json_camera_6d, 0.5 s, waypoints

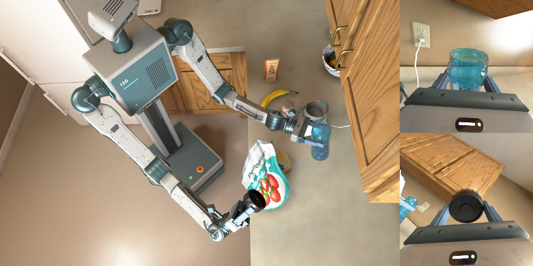R 188 241 1010, 54 -65 -53, -37 39 -85, 77. L 509 15 1190, 87 32 -37, -46 78 -42, 72. Camera 2242, -15 -46 -87
{"right": {"position": [0.188, 0.241, 1.010], "rotation": [-0.759, -0.650, 0.034, -0.369, 0.386, -0.845], "gripper": 0.077}, "left": {"position": [0.509, 0.015, 1.190], "rotation": [-0.152, -0.537, -0.830, -0.462, 0.780, -0.421], "gripper": 0.072}}

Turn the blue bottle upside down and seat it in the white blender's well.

{"right": {"position": [0.224, 0.214, 1.006], "rotation": [-0.654, -0.726, 0.213, -0.135, -0.165, -0.977], "gripper": 0.067}, "left": {"position": [0.479, 0.070, 1.124], "rotation": [-0.327, -0.668, -0.669, -0.844, 0.525, -0.111], "gripper": 0.062}}
